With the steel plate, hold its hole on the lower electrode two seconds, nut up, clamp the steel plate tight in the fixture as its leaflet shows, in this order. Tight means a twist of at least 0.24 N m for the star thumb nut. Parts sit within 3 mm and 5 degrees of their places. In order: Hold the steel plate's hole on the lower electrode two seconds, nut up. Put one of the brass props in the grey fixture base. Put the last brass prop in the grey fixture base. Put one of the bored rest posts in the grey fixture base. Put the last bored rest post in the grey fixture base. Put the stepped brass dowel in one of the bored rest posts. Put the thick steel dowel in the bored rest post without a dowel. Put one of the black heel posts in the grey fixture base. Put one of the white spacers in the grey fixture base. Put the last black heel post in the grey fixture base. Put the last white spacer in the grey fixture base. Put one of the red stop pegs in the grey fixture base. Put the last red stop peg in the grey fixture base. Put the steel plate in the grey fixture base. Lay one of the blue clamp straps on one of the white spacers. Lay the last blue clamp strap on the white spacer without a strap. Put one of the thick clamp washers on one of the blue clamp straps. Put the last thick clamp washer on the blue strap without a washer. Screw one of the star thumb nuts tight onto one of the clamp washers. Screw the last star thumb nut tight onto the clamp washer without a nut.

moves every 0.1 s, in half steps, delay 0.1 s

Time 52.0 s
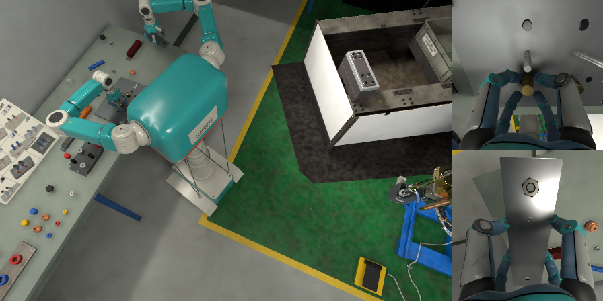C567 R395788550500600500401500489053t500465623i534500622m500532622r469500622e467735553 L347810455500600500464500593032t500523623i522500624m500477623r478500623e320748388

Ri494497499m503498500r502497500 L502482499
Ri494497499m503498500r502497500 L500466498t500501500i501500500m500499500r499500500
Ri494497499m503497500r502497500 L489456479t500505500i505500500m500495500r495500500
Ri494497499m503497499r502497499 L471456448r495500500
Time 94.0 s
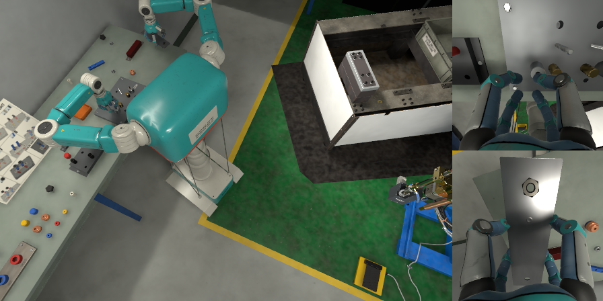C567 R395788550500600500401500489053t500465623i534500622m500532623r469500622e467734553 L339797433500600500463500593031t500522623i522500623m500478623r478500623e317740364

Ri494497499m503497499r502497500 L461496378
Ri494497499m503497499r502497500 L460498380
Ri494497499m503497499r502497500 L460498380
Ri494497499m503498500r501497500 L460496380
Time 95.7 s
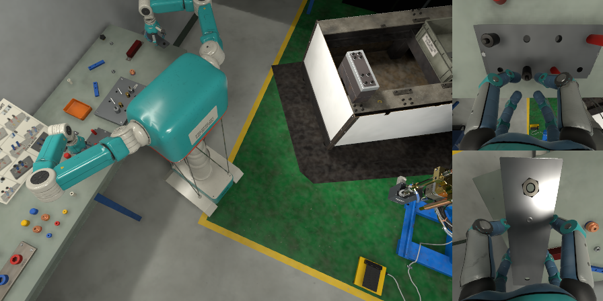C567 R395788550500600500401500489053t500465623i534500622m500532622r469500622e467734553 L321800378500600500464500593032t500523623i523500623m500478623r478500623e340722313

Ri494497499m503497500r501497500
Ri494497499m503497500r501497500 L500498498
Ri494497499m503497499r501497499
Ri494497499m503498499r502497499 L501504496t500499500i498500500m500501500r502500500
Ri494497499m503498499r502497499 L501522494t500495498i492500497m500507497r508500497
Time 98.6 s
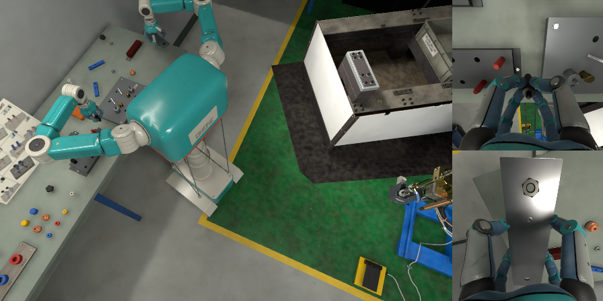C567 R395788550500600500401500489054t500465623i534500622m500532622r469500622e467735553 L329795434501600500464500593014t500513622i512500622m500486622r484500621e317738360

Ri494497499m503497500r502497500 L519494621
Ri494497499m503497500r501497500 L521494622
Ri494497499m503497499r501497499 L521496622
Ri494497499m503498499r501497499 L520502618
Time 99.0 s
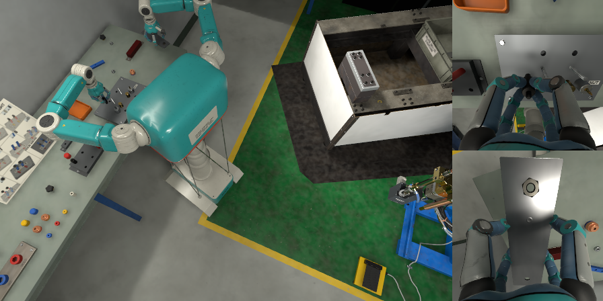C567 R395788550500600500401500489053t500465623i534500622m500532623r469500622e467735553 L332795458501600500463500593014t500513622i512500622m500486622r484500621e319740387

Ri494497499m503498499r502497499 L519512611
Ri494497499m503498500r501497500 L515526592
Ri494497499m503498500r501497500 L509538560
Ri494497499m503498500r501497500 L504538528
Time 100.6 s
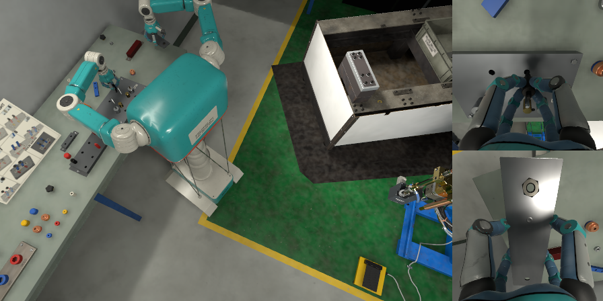C567 R395788550500600500401500489053t500465623i534500622m500532622r469500622e467735553 L336804479500600500464500593014t500513622i512500622m500486622r484500621e328746407

Ri494497499m503498500r501497500 L500500498
Ri494497499m503498500r501497500 L499504498
Ri494497499m503498500r502497500 L497506497
Ri494497499m503498500r502497500 L499506498
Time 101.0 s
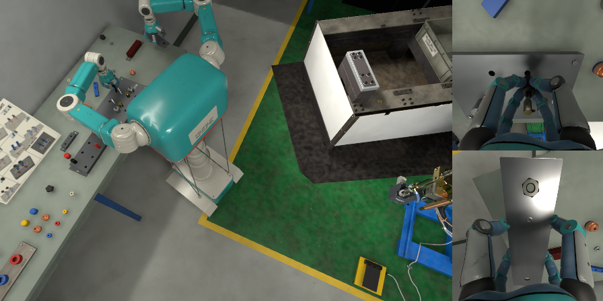C567 R395788550500600500401500489053t500465623i534500622m500532622r469500622e467735553 L335805479500600500463500593014t500513622i512500622m500486622r484500621e328746407

Ri494497499m503498500r502497500 L500508498
Ri494497499m503497499r502497499 L502508500
Ri494497499m503497499r502497499 L502506500
Ri494497499m503497499r501497499 L502506499
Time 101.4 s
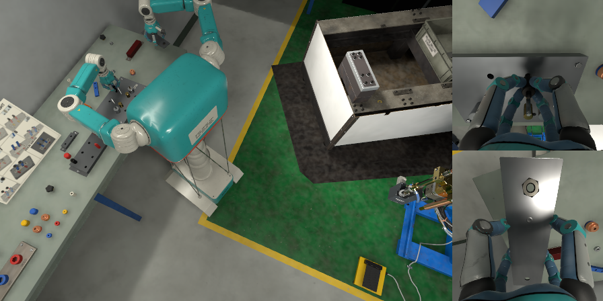C567 R395788550500600500401500489053t500465623i534500622m500532622r469500622e467735553 L335808479500600500464500593014t500513622i512500622m500486622r484500621e329748407

Ri494497499m503498500r501497500 L500506498
Ri494497499m503498500r501497500 L500506498
Ri494497499m503499500r501497500 L502506499
Ri494497499m503498500r502497500 L502508499
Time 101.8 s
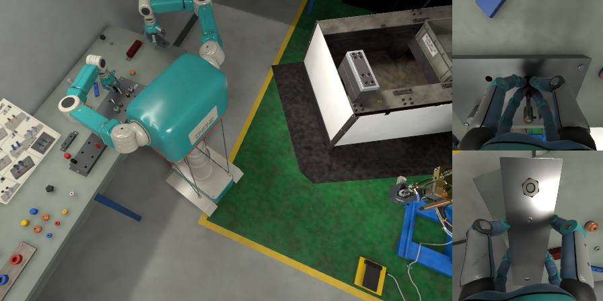C567 R395788550500600500401500489053t500465623i534500622m500532622r469500622e467735553 L335810479500600500464500593014t500513622i512500622m500486622r484500621e329749407

Ri494497499m503498500r502497500 L502506499
Ri494497499m503498500r502497500 L502502499
Ri494497499m503497500r501497500
Ri494497499m503497499r501497499
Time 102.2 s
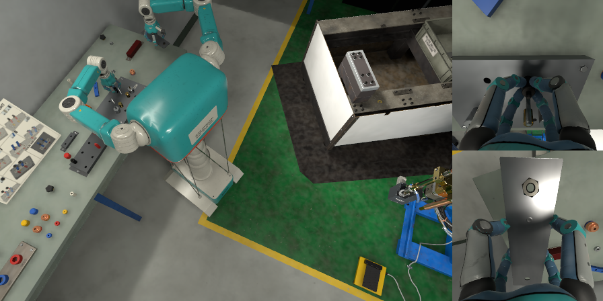C567 R395788550500600500401500489053t500465623i534500622m500532623r469500622e467735553 L335811479500600500463500593014t500513622i512500622m500486622r484500621e329749407

Ri494497499m503497499r501497499 L502496499
Ri494497499m503498499r502497499
Ri494497499m503498500r502497500
Ri494497499m503498500r501497500
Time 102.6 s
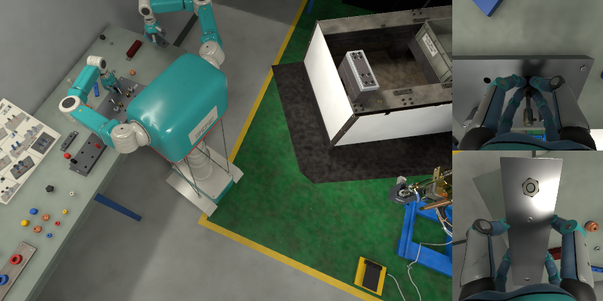C567 R395788550500600500401500489053t500465623i534500622m500532622r469500622e467735553 L335811479500600500464500593014t500513622i512500622m500486622r484500621e329749407

Ri494497499m503498500r501497500
Ri494497499m503498500r501497500
Ri494497499m503498500r501497500 L500498500t500493497i490499495m499512494r511500495
Ri494497499m503498499r501497500 Lt500498499i498500499m500503499r503500499
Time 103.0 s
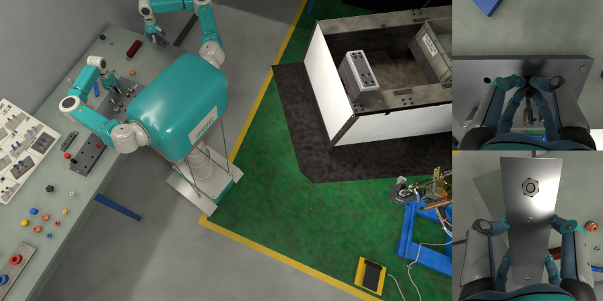C567 R395788550500600500401500489053t500465623i534500622m500532623r469500622e467735553 L335811479500600500464500593014t500513622i512500622m500486622r484500622e329749407

Ri494497499m503497499r501497500 Lt500501500i501500500m500499500r499500500
Ri494497499m503498499r501497500 L502498499t500502500i502500500m500498500r498500500
Ri494497499m503498500r502497500 Lt500503500i503500500m500497500r497500500
Ri494497499m503498500r502497500 Lt500505500i506500500m500495500r495500500
Ri494497499m503498500r502497500 Lt500506500i508500500m500495500r494500500
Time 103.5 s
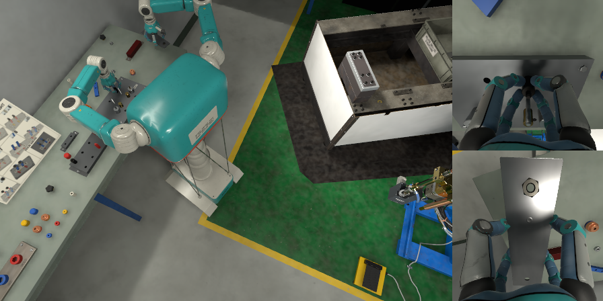C567 R395788550500600500401500489053t500465623i534500622m500532622r469500622e467735553 L335811479500600500464500593022t500517622i516500622m500482622r480500622e329749407

Ri494497499m503498500r501497500 Lm500496501r497500501
Ri494497499m503498500r501497500 Lt500503501i504500501
Ri494497499m503498500r501497500 Lm500498501
Ri494497499m503497500r502497500
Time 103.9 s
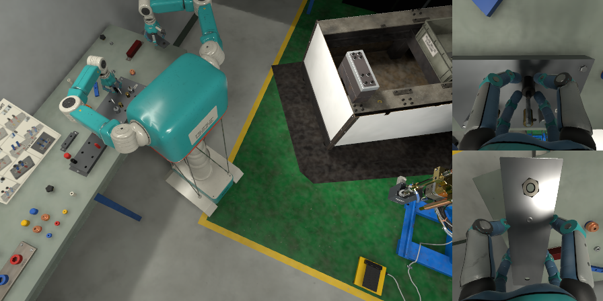C567 R395788550500600500401500489053t500465623i534500622m500532623r469500623e467735553 L335811479500600500464500593031t500522623i522500623m500478623r477500623e329749407

Ri494497499m503497499r502497499 L500496498
Ri494497499m503497499r502497499 L500494498
Ri494497499m503498499r502497499
Ri494497499m503498500r501497500 L502486499
Ri494497499m503498500r501497500 L502468499
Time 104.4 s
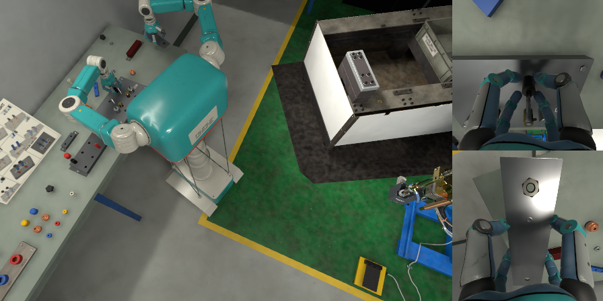C567 R395788550500600500401500489053t500465623i534500622m500532622r469500622e467735553 L335810479500600500464500593031t500522623i522500623m500478623r477500623e329749407

Ri494497499m503498500r501497500 L499448494t500499500i499500500m500501500r501500500
Ri494497499m503498500r501497500 L497424479
Ri494497499m503498500r501497500 L492414455
Ri494497499m503498500r501497500 L485436416
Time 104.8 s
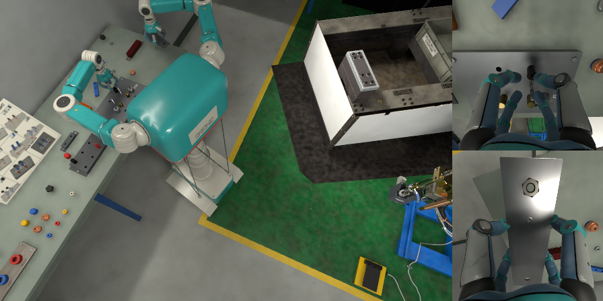C567 R395788550500600500401500489053t500465623i534500622m500532623r469500622e467735553 L333793472500600501464499593030t500521623i522500623m500478623r478500623e325741402

Ri494497499m503497499r501497500 L478464384
Ri494497499m503497499r502497500 L475484369
Ri494497499m503497499r502497500 L476494367
Ri494497499m503498500r502497500 L475498369
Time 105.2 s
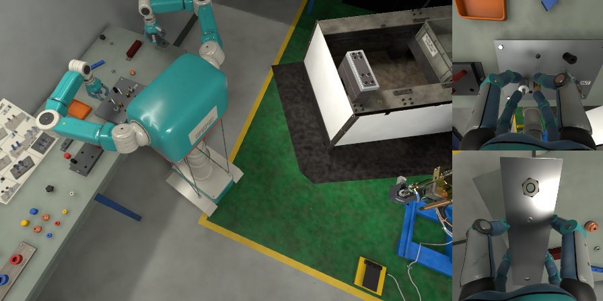C567 R395788550500600500401500489053t500465623i534500622m500531622r469500622e467735553 L328791444500600501463499593029t500521623i521500623m500478623r478500623e317738376

Ri494497499m503498500r502497500 L474498366
Ri494497499m503498500r502497499 L476498367
Ri494497499m503498499r502497499 L476498367
Ri494497499m503498499r501497499 L475498369
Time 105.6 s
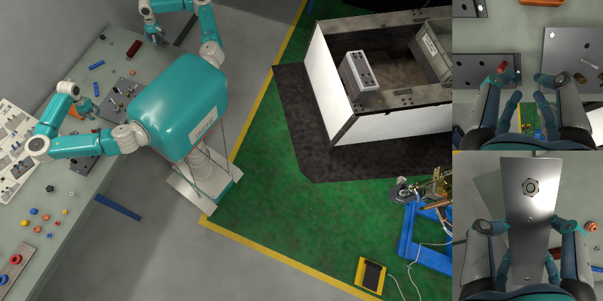C567 R395788550500600500401500489053t500465623i534500622m500532622r469500622e467735553 L322791414500600501464499593029t500521623i521500623m500478623r478500623e319734346

Ri494497499m503498500r501497500 L475498369
Ri494497499m503498500r501497500 L475498369
Ri494497499m503498500r501497500 L475500369
Ri494497499m503498500r502497500 L473502368
